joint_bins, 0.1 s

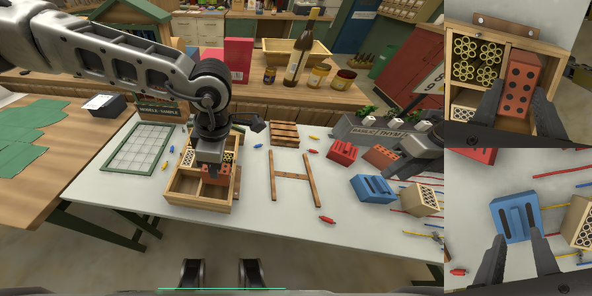R joints 94 95 -96 112 -91 88 23, 323 -458 105, 0 0 -100, -11 -99 0, 30. L joints 109 18 -105 115 -78 74 -6, 331 16 131, 0 0 -100, -99 15 0, 36. Torso joints 393. Base. Head 0 49. Camera 118 0 444, 66 0 -75, 0 -100 0

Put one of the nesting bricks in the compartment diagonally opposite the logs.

128 128 128 128 128 128 128 69 127 128 127 129 127 127 128 62 128 128 128 128 128 128
